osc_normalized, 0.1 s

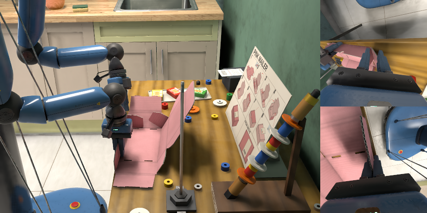R 364 -67 17, 1 1 -100, -100 -1 -1, 7. L 340 159 63, 17 -44 -88, 34 87 -37, 24. Base. Camera 600 -1089 753, -8 88 -48, 100 8 -2

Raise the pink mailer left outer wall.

[0.000, 0.000, 0.000, 0.000, 0.000, 0.000, 1.00, -0.015, -0.038, 0.030, 0.091, -0.038, -0.151, 0.49, 0.000, 0.000, 0.000]
